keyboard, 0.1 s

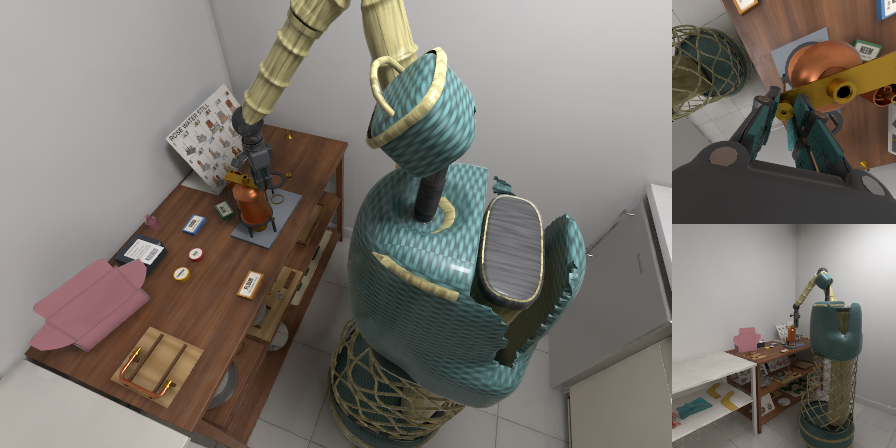R -251 803 822, 0 100 0, -51 0 86, 21. Base. Camera 1091, -1 78 62, 100 1 0

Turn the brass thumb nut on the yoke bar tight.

> x20
